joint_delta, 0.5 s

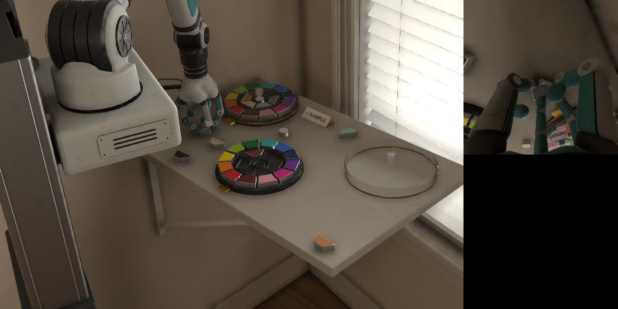R joints -56 64 91 0 25 41, 366 450 18, 0 0 -100, 97 25 0, 22, tips 0 -19 147, 26 -9 108, 11 16 148, -10 16 147, -25 -9 108. Torso joints 874. Base. Camera -103 -1139 956, 27 80 -53, 93 -37 -8

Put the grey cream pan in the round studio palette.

R511444547500510511485t500511493i500500501m497491496r504490496l500500501 B500500500
